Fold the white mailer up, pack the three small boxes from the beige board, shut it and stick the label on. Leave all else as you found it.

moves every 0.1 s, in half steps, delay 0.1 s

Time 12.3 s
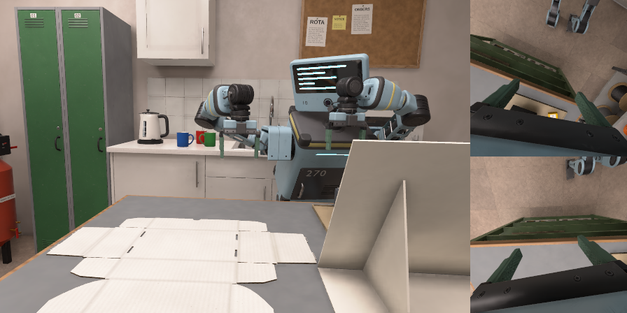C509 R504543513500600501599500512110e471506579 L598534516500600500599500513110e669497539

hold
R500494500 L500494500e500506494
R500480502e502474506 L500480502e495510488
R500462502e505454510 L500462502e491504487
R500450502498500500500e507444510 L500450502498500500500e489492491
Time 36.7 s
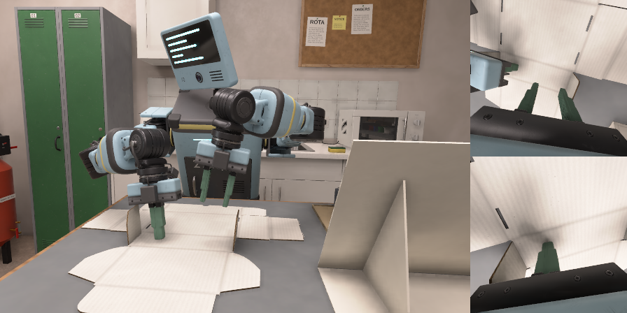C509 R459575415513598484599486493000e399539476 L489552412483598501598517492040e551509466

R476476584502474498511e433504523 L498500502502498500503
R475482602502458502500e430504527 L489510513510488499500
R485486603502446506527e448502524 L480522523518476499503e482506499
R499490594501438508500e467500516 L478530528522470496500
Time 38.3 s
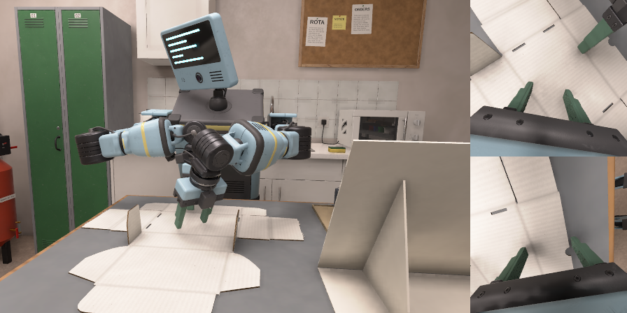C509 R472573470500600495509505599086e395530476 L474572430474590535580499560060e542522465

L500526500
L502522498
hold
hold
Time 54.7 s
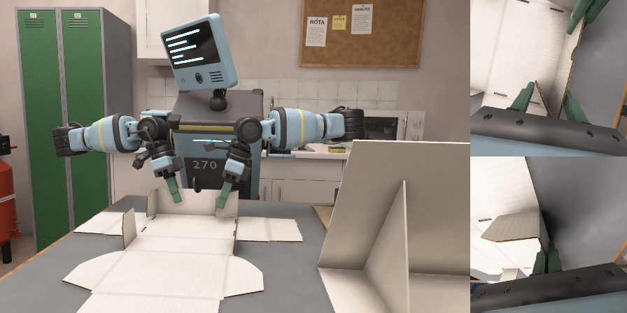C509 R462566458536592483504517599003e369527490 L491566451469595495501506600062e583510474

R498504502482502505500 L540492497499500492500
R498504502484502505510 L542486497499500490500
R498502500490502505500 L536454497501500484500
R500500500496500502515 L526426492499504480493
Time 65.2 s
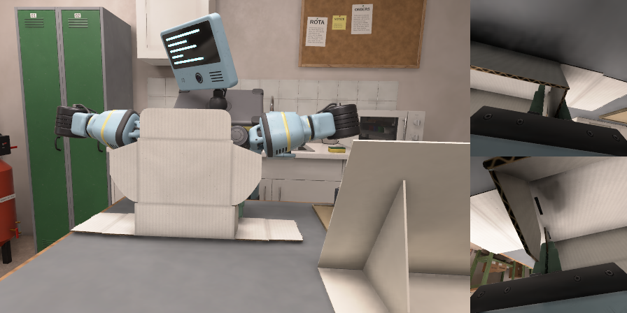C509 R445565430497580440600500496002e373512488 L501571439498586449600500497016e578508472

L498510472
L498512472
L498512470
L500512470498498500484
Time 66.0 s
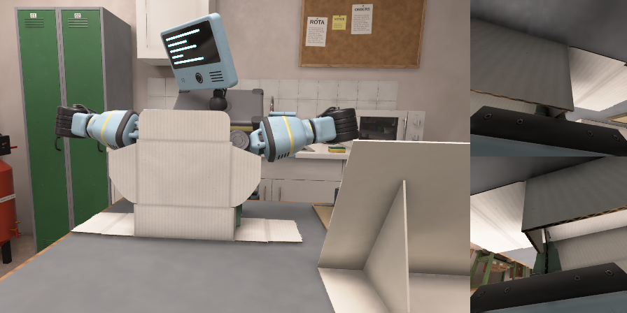C509 R445566431497580441600500495002e373512488 L501573430498586450600500497003e577510471

hold
R502500500498498500511 L498506498
R502496500498498500524 L498504498
R502492498 L498502498
R498484498500500498506 L498500498
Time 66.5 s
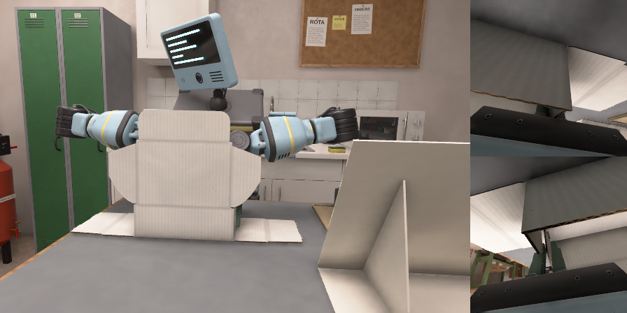C509 R445565431497580440600500496019e373512488 L501573430498587450600500496002e577510471

R496452500507502491500
R488422501515502485489
R458428499514500475500 L502500498498500506500e506498504
R428456497508498467493 L502500498499500510500
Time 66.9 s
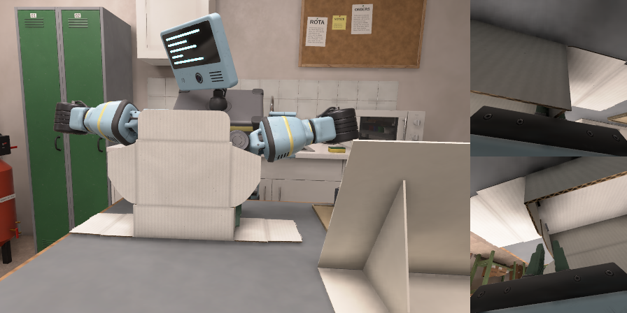C509 R444556431501583444600495494014e371509490 L501572430498586449600500497002e577510471

R408480497501498464500e410530589 L502500500499500514500
R402494497497500464495e418536594 L500500500499500516500
R400504497498500466500e431534595 L502500500499498516500
R402510497498500468500 L502500500499500514500
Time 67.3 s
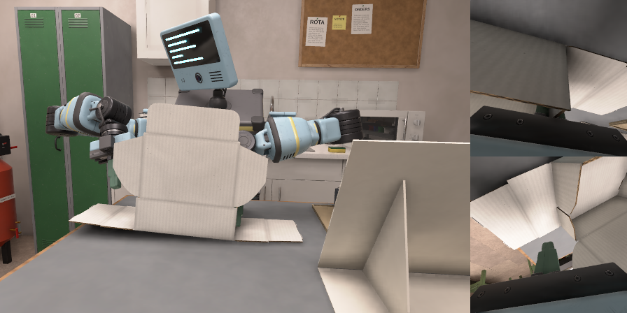C509 R426550430523582447595470495000e354514507 L501572430490586449600509497002e581511473

R400516499498500470500
R404524501498500472500
R424548499498500476500
R456570497499500484500
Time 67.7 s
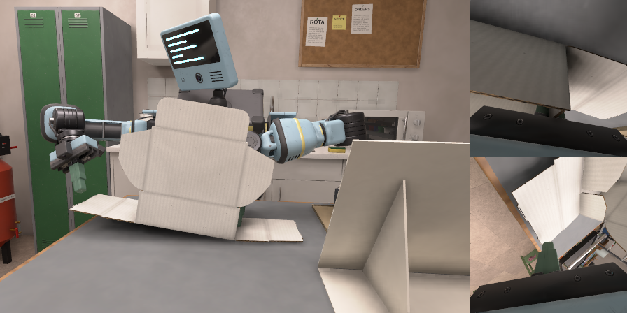C509 R405553430540574446586450495000e344521525 L502572430486585449599515497002e584512474

R502574496499500492500
R538562495
R536538499 L500500498
R516514501
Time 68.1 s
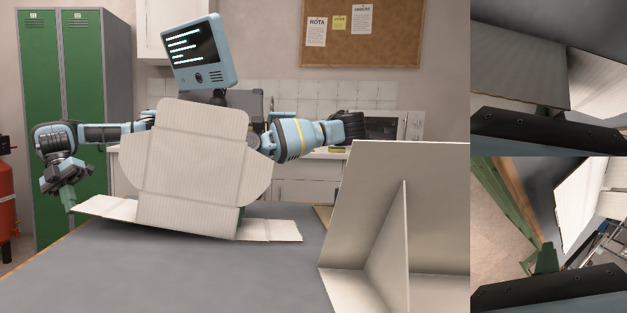C509 R403567429546570446582443495000e343526528 L502572430486585450599515497002e584512474

hold
hold
R518482499
R536466497e505484484
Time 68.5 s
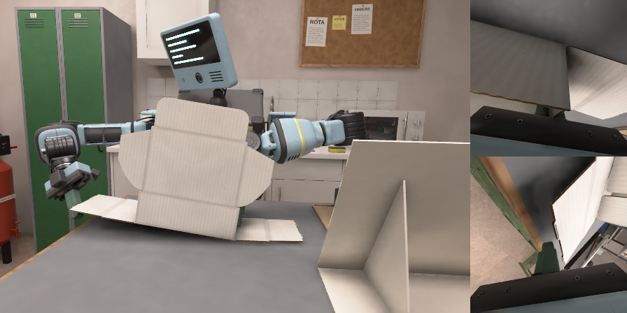C509 R405569429546570446582443495000e343526527 L502572430486585449599515497002e584512474

R546458497 L500500500500498496500
R546458497 L498502500499500490500
R544460497 L496502500499500486500
R546462497 L496502500499500486500
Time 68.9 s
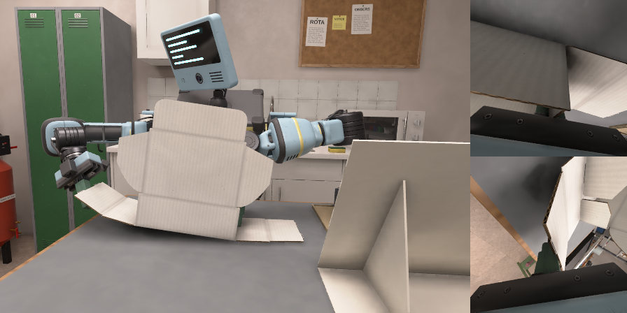C509 R413561428546570446582443495000e345523523 L502572429489586449599511497002e582512473

R548462497500500502500 L496504500497500486500
R546464497500500506510 L498504500497500486500
R546470497501500516508 L498504500
R544474497502500528515
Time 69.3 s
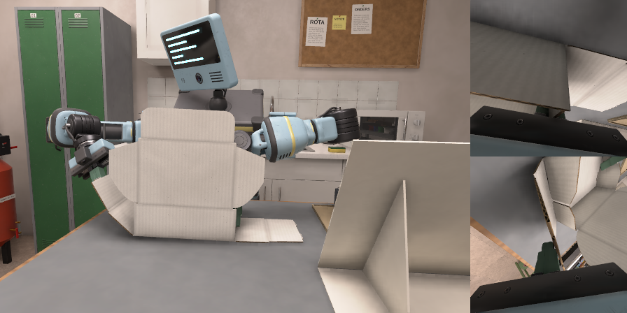C509 R423553428545571446583445495005e348520516 L501572430497586449600502497002e577510472

R546482497502500534500e544454441
R548488497502500534524e552454438
R550490496502500528500
R552494496501500518518
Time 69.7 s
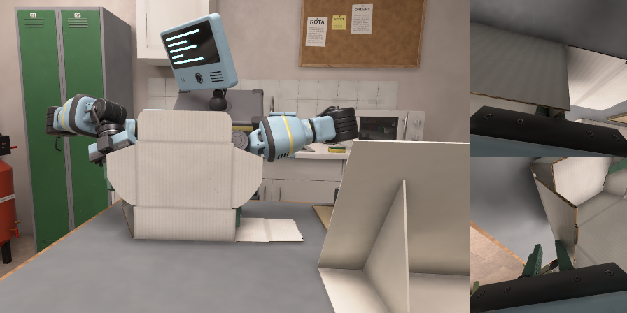C509 R433548427528580447593465495034e357512504 L501573430499586449600500497002e576509471

R550508496500500504500
R546526497500500496500
R536544497500500500500
R526552498501500508496
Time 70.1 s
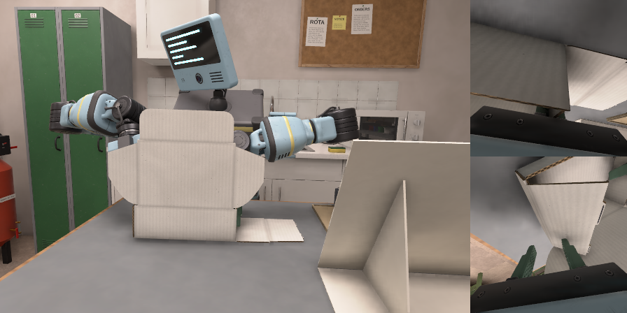C509 R443550427522582447595471494051e364510496 L501573430498586449600501498002e577510471

R516548499501500518500
R506540500502500528496
R502536500504500530500e540488471
R500538500504500530500e540486473
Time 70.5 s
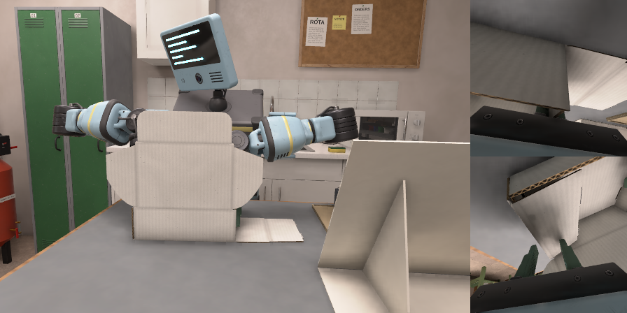C509 R447559427512584447598483494043e371511490 L501573430499587450600500498002e576510471

R498550500504500524500
R496554500503500516484
R490538501
R486512501500500502482
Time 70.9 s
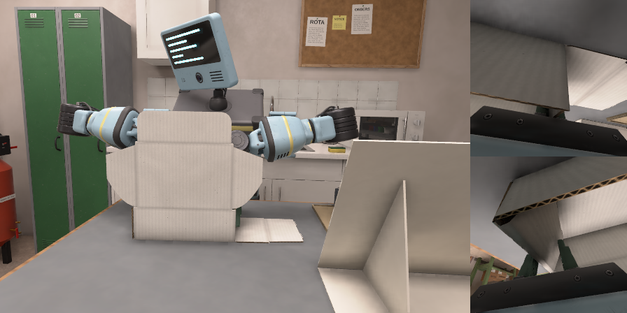C509 R447567427498586448600499494030e377511485 L501573430499587450600500497002e576509471

R482502501
R480500499
R484502497
hold
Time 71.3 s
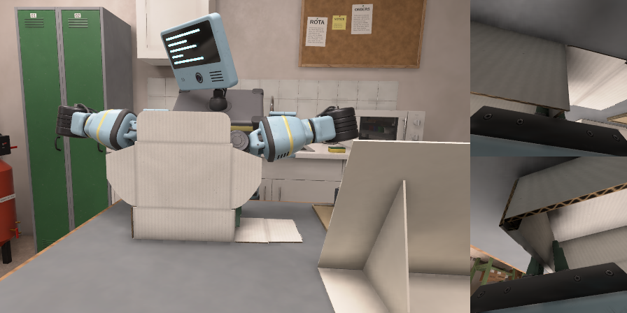C509 R445567427500585448600498495016e375512487 L501573430499586450600500497002e576509471

R490504499
R490504499502502504492
R490504499502502504492
R492504499502504504494
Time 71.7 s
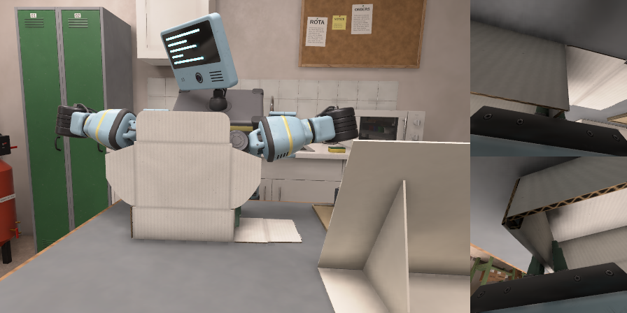C509 R444567427499585448600498496013e374512487 L501573430499586450600500497002e576509471

R496504498502504504495
R496504498502504502495
R496504498502504502500
hold
R496506498502504502509
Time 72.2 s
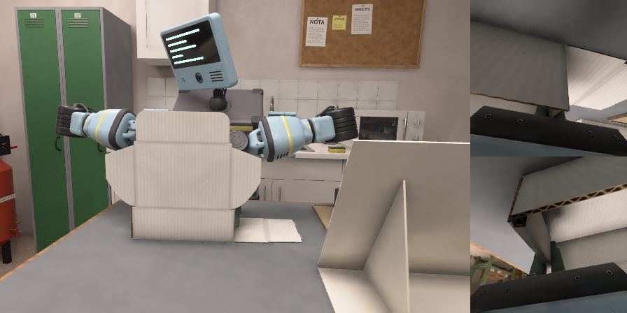C509 R444567427499585448600499496009e374512487 L501573430499586450600500497002e576509471

R496516498
R496528496
R496534496500502500509
R496538498
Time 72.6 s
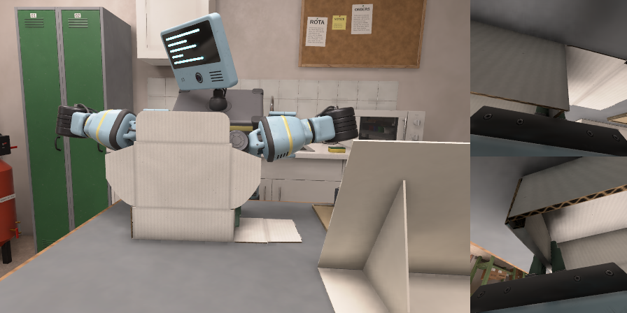C509 R444568427498585448600500496010e375512487 L501573430499586450600500497002e576509471

R496532498502504502500
R498528500502502502510e506504496
R498532498
R502532498
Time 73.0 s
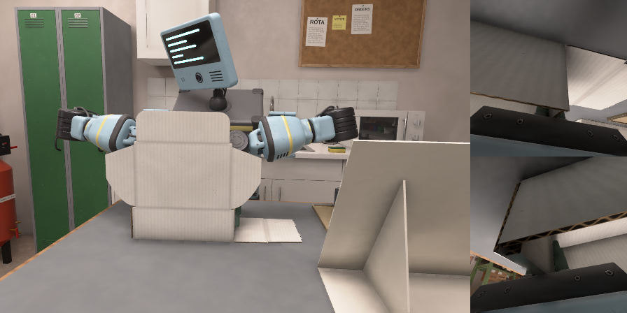C509 R444572427498586449600500495021e375514486 L501573430499586450600500497002e576509471

hold
R504530496
R504530496496502502497
R504528496496502502496
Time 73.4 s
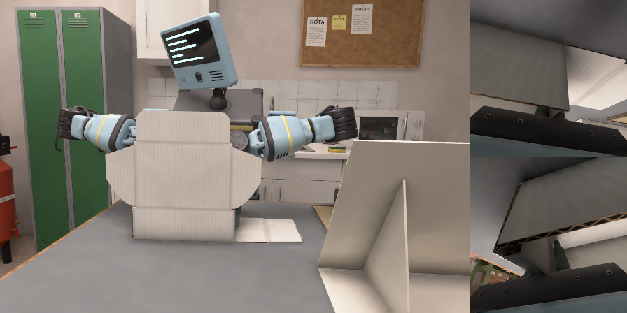C509 R444572427498587450600499495021e375514486 L501573430499586450600500497002e576509471

hold
R504528496494502502497
hold
R504528496496502502497
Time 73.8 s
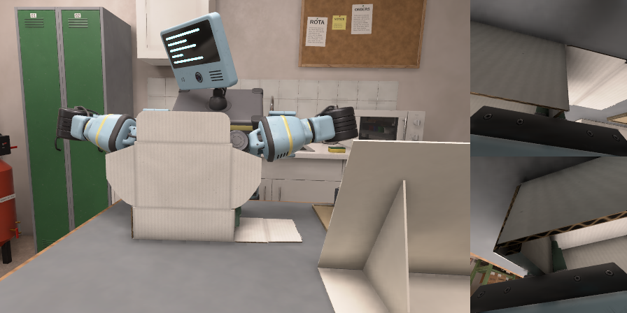C509 R444572427498587450600499495014e375514486 L501573430499586450600500497002e576509471

hold
hold
R500518496494502504497 L502500496498500500511
R498510496494502502495 L502496496498502500523
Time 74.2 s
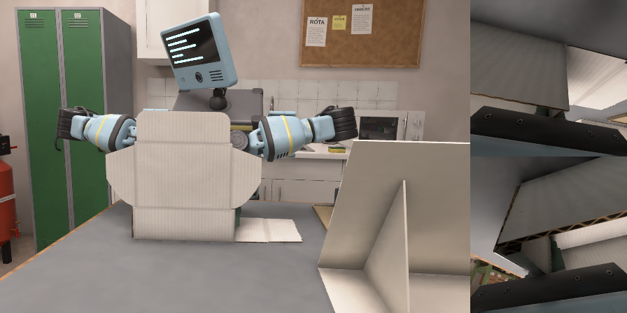C509 R444572427499587451600499495011e375514486 L501573430499586450600500497002e576509471

R496500496 L500492498
R496492496 L500484498
R496490496 L499448492498500504500
R496494500 L501414486499500510493
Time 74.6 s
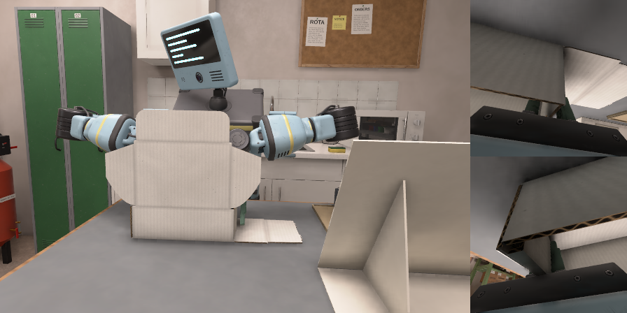C509 R444572427498586449600500495009e375514486 L501571430498586449600500496025e577508472

R484498501500500496500 L511404483501502518500
R470500502499500488500 L523420482502502526489
R462500503499500484500 L537450481500502534500
R462498503499500484500 L547480483501500536495
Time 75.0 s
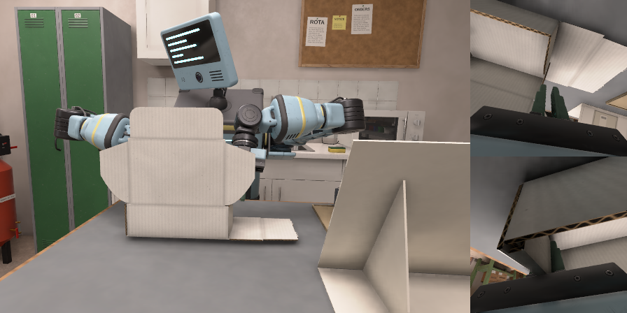C509 R440571427500586448600496495009e371514489 L503553426487585449599512496005e584503476

R466498502499500486500 L565500485503500538500e592538556
R468500502499500486500e464504535 L579506486503500538500
R478500502 L593514487503500536500
L595522489500500532500
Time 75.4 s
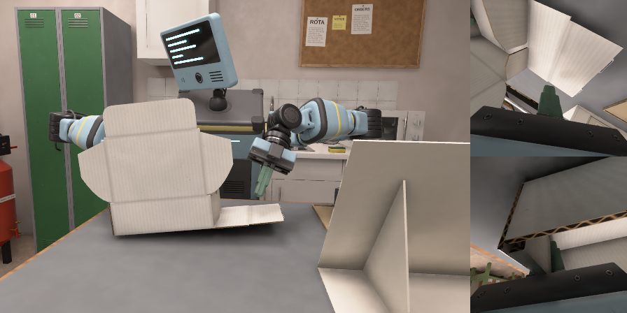C509 R433571427509585448599486495009e362517497 L517551423464579450592539496000e604511488

L582548490500500526500
L554568492501500518500
L504576496501500510500
L464566501e487518481
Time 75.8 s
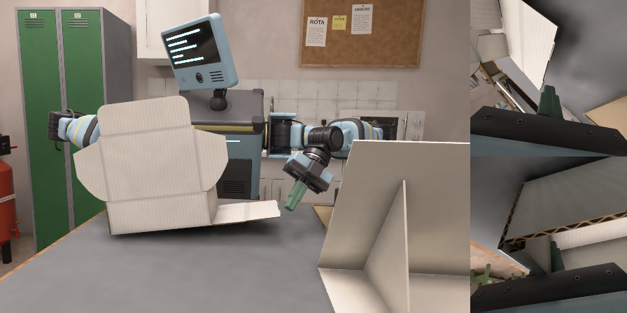C509 R432571427510585448599485495009e361516498 L533560421450571451583556496000e617521502

L462540503
R500500500500500498500
hold
hold
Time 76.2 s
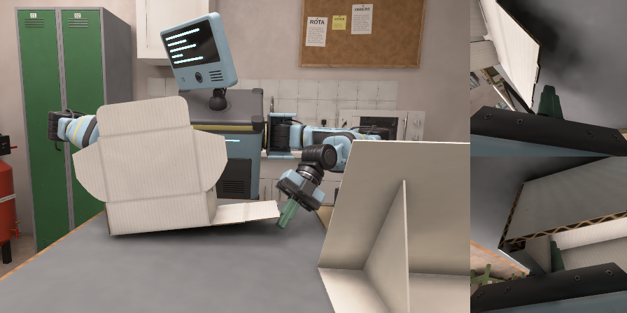C509 R431571427510585448599485495009e361516498 L528569421448570451582557496000e615524499

R500500500 L482484501
R500500500500500500500 L462468501
R500500500500500504500 L454458501
R502500500501500510500 L456458503
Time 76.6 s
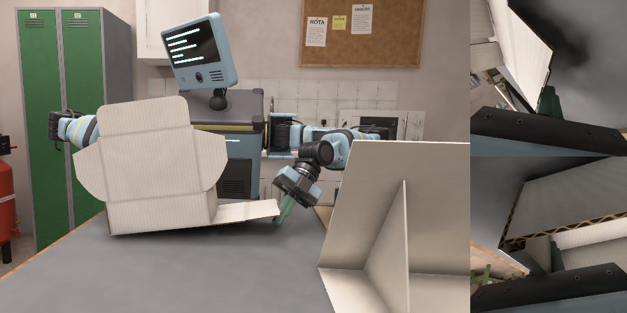C509 R432571427510585448599485495009e361516498 L524566421448570451582558496000e613523497

R504500500501500514500 L456460503
R504502500501500514500 L454460501
R502504500501500514500 L454462501500500498500e470472470
R502504500501500514500 L454464503502500494510
